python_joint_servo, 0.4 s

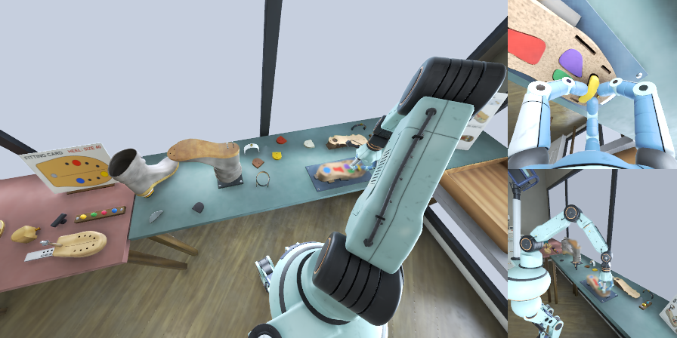R joints 55 45 94 5 35 29, 273 -462 31, -4 -5 -100, 4 -100 5, 16, tips 0 -16 133, 13 8 132, -14 8 133. Torso joints 279. Base. Camera 38 183 717, 51 -21 -84, -38 -93 0
arm.servo_j([0.967, 0.793, 1.640, 0.086, 0.617, 0.504])
arm.gripper.move(0.016)
arm.move_thumb(0.000, -0.016, 0.133)
arm.move_index(0.013, 0.008, 0.132)
arm.move_middle(-0.014, 0.008, 0.133)
torso.move(0.279)
base.move(0.000, 0.000, 0.000)

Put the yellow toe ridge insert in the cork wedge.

arm.servo_j([0.964, 0.798, 1.646, 0.077, 0.603, 0.514])
arm.gripper.move(0.014)
arm.move_thumb(0.000, -0.015, 0.132)
arm.move_index(0.013, 0.007, 0.131)
arm.move_middle(-0.014, 0.007, 0.132)
